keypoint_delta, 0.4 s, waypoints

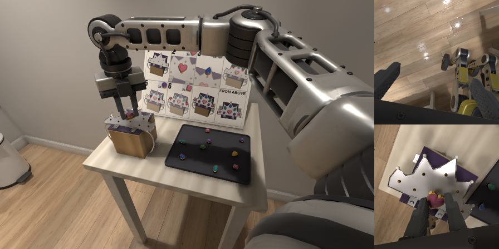R -166 289 407, 0 100 0, 89 0 45, 25. L -419 99 -143, 0 100 0, 78 0 63, 110. Base. Head -39 39. Camera 1189, 0 63 78, 100 0 0

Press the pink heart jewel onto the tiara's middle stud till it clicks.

R499515501510499505491499495 L500500499 B500500500 E504500
